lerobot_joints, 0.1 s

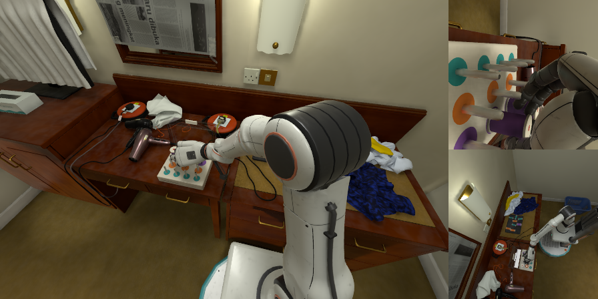R joints -36 21 121 -58 -41 -11, 513 470 99, 66 38 -65, -50 87 0, 44, tips 21 34 177, 34 99 178, 9 99 178, -14 57 92, -30 56 83. Torso joints 434. Base. Head 13 48. Camera 18 176 747, 65 15 -74, 22 -98 0
{"j1.pos": -36.0, "j2.pos": 21.3, "j3.pos": 121.0, "j4.pos": -57.6, "j5.pos": -40.6, "j6.pos": -10.6, "grip.pos": 32, "thumb_x.pos": 21.2, "thumb_y.pos": 34.1, "thumb_z.pos": 176.7, "index_x.pos": 34.0, "index_y.pos": 98.9, "index_z.pos": 178.1, "middle_x.pos": 9.3, "middle_y.pos": 99.2, "middle_z.pos": 178.0, "ring_x.pos": -14.2, "ring_y.pos": 57.3, "ring_z.pos": 92.3, "little_x.pos": -30.4, "little_y.pos": 56.0, "little_z.pos": 82.6, "t1.pos": 434.4, "forward.pos": 0.0, "left.pos": 0.0, "turn_left.pos": 0.0, "pan.pos": 12.6, "tilt.pos": 47.9}

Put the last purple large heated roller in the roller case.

{"j1.pos": -33.6, "j2.pos": 15.9, "j3.pos": 124.9, "j4.pos": -62.3, "j5.pos": -43.2, "j6.pos": -3.0, "grip.pos": 32, "thumb_x.pos": 21.4, "thumb_y.pos": 33.9, "thumb_z.pos": 176.7, "index_x.pos": 34.0, "index_y.pos": 99.0, "index_z.pos": 178.1, "middle_x.pos": 9.3, "middle_y.pos": 99.3, "middle_z.pos": 177.9, "ring_x.pos": -14.3, "ring_y.pos": 57.5, "ring_z.pos": 93.6, "little_x.pos": -30.4, "little_y.pos": 56.0, "little_z.pos": 84.6, "t1.pos": 434.5, "forward.pos": 0.0, "left.pos": -0.2, "turn_left.pos": 0.0, "pan.pos": 12.6, "tilt.pos": 47.9}
